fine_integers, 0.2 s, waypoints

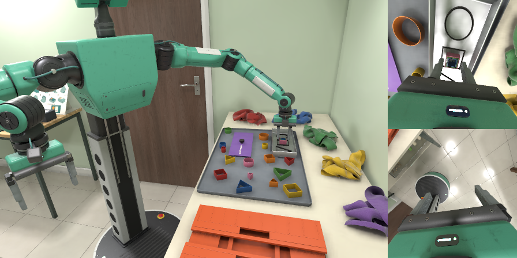R 382 -409 281, 0 0 -100, 0 -100 0, 110. L 512 677 46, 0 -1 -100, 88 47 0, 44. Base. Camera 1008 -503 640, -65 65 -39, 73 69 -7
38231,-40859,28068,31416,4,-41,11000,51225,67685,4559,16195,26822,-70,4352,0,0,0

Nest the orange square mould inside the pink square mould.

38177,-40888,28073,31422,5,-19,11000,51185,66271,6559,16202,26827,-68,4352,-10,-23,-12
